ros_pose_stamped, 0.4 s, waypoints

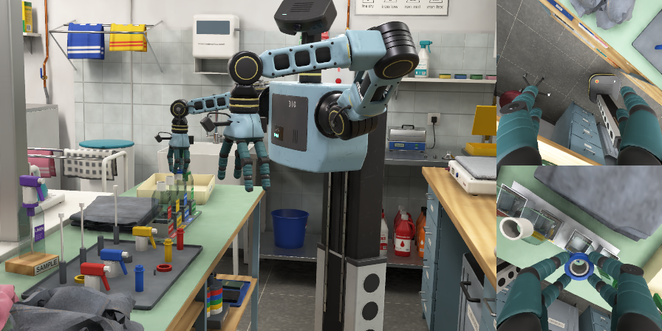R 195 -662 201, 4 -2 -100, -4 -100 1, 25, tips 18 -21 131, 19 21 130, -19 20 131, -19 -20 131. L 429 367 362, 0 0 -100, 0 -100 0, 112, tips 19 66 131, 19 -66 131, -19 -66 131, -19 66 131. Base. Camera 979 1504 599, -44 -88 -16, -90 44 2
right_pose: {position: {x: 0.1945, y: -0.6615, z: 0.2009}, orientation: {x: 1.000, y: -0.022, z: 0.020, w: 0.008}}
right_gripper: {position: 0.0251}
right_thumb: {thumb_x: 0.0184, thumb_y: -0.0208, thumb_z: 0.1308}
right_index: {index_x: 0.0186, index_y: 0.0205, index_z: 0.1304}
right_middle: {middle_x: -0.0186, middle_y: 0.0202, middle_z: 0.1305}
right_ring: {ring_x: -0.0186, ring_y: -0.0202, ring_z: 0.1308}
left_pose: {position: {x: 0.4288, y: 0.3673, z: 0.3623}, orientation: {x: 1.000, y: 0.000, z: -0.001, w: 0.000}}
left_gripper: {position: 0.1117}
left_thumb: {thumb_x: 0.0186, thumb_y: 0.0661, thumb_z: 0.1310}
left_index: {index_x: 0.0186, index_y: -0.0661, index_z: 0.1310}
left_middle: {middle_x: -0.0186, middle_y: -0.0661, middle_z: 0.1310}
left_ring: {ring_x: -0.0186, ring_y: 0.0661, ring_z: 0.1310}
base: {forward: 0.0000, left: 0.0000, turn_left: 0.000}

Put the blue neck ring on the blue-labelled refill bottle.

right_pose: {position: {x: 0.1941, y: -0.6615, z: 0.1786}, orientation: {x: 0.999, y: -0.047, z: -0.005, w: 0.007}}
right_gripper: {position: 0.0101}
right_thumb: {thumb_x: 0.0183, thumb_y: -0.0174, thumb_z: 0.1297}
right_index: {index_x: 0.0186, index_y: 0.0156, index_z: 0.1292}
right_middle: {middle_x: -0.0186, middle_y: 0.0143, middle_z: 0.1286}
right_ring: {ring_x: -0.0186, ring_y: -0.0146, ring_z: 0.1296}
left_pose: {position: {x: 0.4285, y: 0.3671, z: 0.3624}, orientation: {x: 1.000, y: 0.000, z: -0.001, w: 0.001}}
